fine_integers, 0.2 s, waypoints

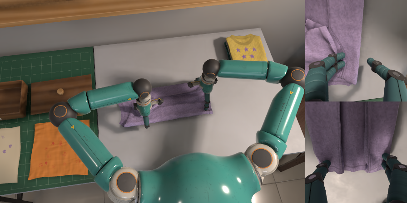R 478 -171 22, 0 -1 -100, 100 1 0, 125, tips 0 -71 146, 12 71 147, -12 71 147. L 398 116 37, -16 0 -99, -99 -1 16, 52, tips 0 35 145, 12 -34 147, -12 -34 147. Base. Camera -27 165 1140, 41 -8 -91, -18 -98 0
47772,-17134,2247,22087,22282,-169,12477,0,-7113,14562,1152,7072,14682,-1151,7077,14654,39770,11649,3690,21472,-21316,-1652,5227,0,3529,14525,1151,-3398,14670,-1152,-3420,14672,0,0,0

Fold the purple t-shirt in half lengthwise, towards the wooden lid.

47771,-17134,3447,22087,22281,-170,10492,0,-5913,14562,1152,5972,14682,-1151,5877,14654,39771,11649,4790,21472,-21316,-1651,4635,0,3329,14525,1152,-3298,14671,-1151,-3320,14672,-16,0,0
